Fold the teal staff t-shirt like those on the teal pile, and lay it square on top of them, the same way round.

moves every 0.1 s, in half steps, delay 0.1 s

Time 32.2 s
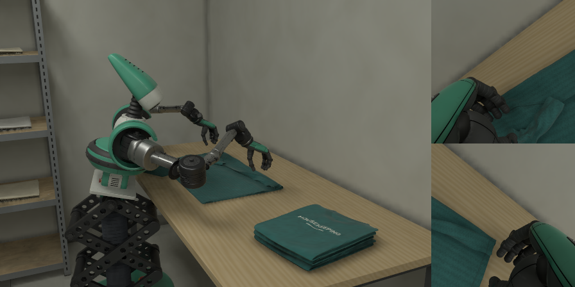C516 R542655697505600502592494539029t515525624i521569625m504569626r488570622l472571609e476631615 L489654803505600503412506453030t515475624i521431625m504431625r488431622l472429609e394618839

B488491507
R496498498 B478484512
R494496495500500500500 B470478516
B462473519
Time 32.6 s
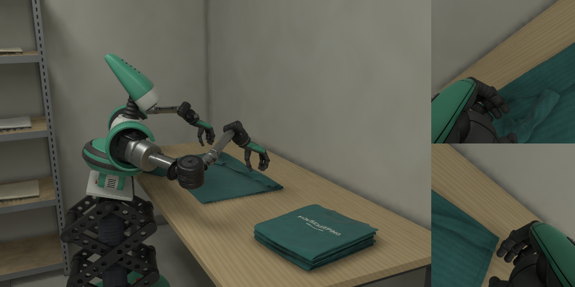C516 R536656695505600502591495542029t515525624i521569625m504569626r488570622l472571609e472631611 L479655800505600503413505450030t515475624i521431625m504431625r488431622l472429609e384618832

B457469523
B453466525
R499498498 B450464527
B449463527
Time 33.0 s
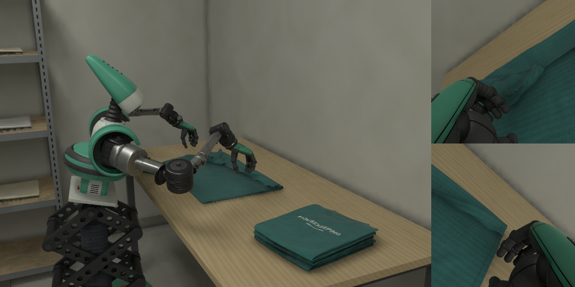C516 R520656688504600502588495548029t515525624i521569625m504569626r488570622l472571609e463631600 L456654788505600503417506444030t515475624i521431625m504431625r488431622l472429609e359618814

B451464526
B454466525
B458469523
B463473520
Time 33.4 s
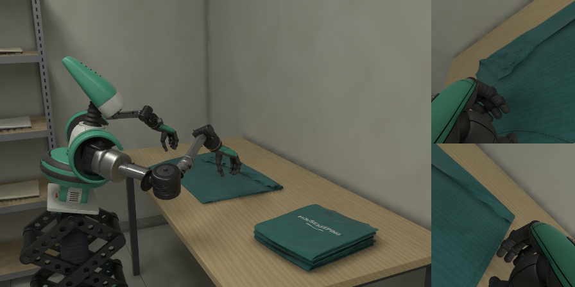C516 R505655679504600503584495554029t515525624i521569625m504569626r488570622l472571609e454631588 L434654775505600504421506438030t515475624i521431625m504431625r488431622l472429609e335618794

B471479515
B479485511
B488492506
hold
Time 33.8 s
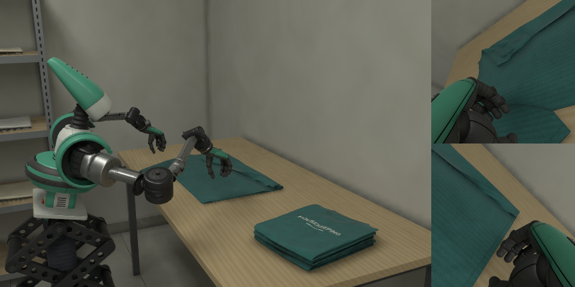C516 R497655675504600503582495557029t515525624i521569625m504569626r488570622l472571609e450631581 L423654768505600504424506436030t515475624i521431625m504431625r488431622l472429609e324618784

hold
hold
hold
hold
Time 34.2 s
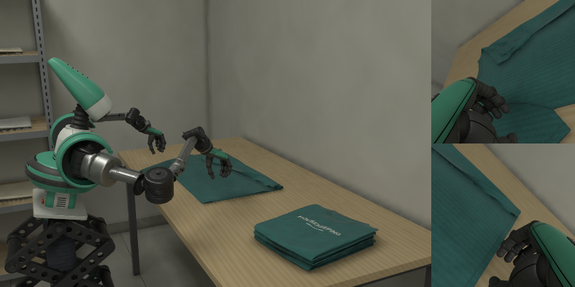C516 R498656676504600503582495557029t515525624i521569625m504569626r488570622l472571609e450631582 L424655769504600504424506436030t515475624i521431625m504431625r488431622l472429609e324618784

hold
hold
hold
R489508499500504500500m500499500r500497500l500498500 L496510501r500503500l500502500
